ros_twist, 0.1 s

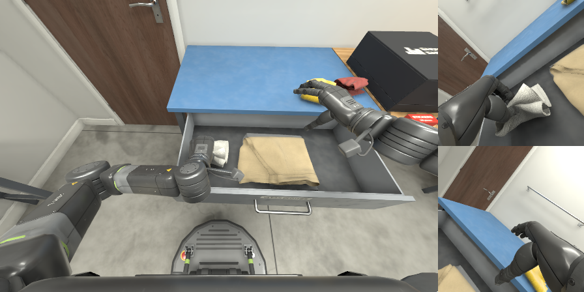R 483 -260 284, 57 24 -79, 72 31 62, 96, tips 15 -13 123, 21 105 124, 4 106 125, -13 106 122, -28 104 102. L 419 34 131, 32 -2 -95, -95 3 -33, 5, tips 16 -32 125, 22 -53 126, 4 -51 126, -12 -46 121, -27 -49 110. Base. Head 0 48. Camera 147 -2 598, 54 0 -84, 0 -100 0

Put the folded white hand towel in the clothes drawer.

right_twist: {linear: {x: 0.000, y: 0.000, z: 0.000}, angular: {x: 0.00, y: 0.00, z: 0.00}}
right_gripper: {position: 0.096}
right_thumb: {thumb_x: 0.000, thumb_y: 0.000, thumb_z: 0.000}
right_index: {index_x: 0.000, index_y: 0.000, index_z: 0.000}
right_middle: {middle_x: 0.000, middle_y: 0.000, middle_z: 0.000}
right_ring: {ring_x: 0.000, ring_y: 0.000, ring_z: 0.000}
right_little: {little_x: 0.000, little_y: 0.000, little_z: 0.000}
left_twist: {linear: {x: -0.051, y: 0.005, z: -0.069}, angular: {x: 0.04, y: 0.27, z: 0.00}}
left_gripper: {position: 0.000}
left_thumb: {thumb_x: 0.000, thumb_y: 0.000, thumb_z: 0.000}
left_index: {index_x: 0.000, index_y: 0.000, index_z: 0.000}
left_middle: {middle_x: 0.000, middle_y: 0.000, middle_z: 0.000}
left_ring: {ring_x: 0.000, ring_y: 0.000, ring_z: 0.000}
left_little: {little_x: 0.000, little_y: 0.000, little_z: 0.000}
cmd_vel: {linear: {x: 0.000, y: 0.000}, angular: {z: 0.00}}
head: {pan: 0.00, tilt: 0.00}
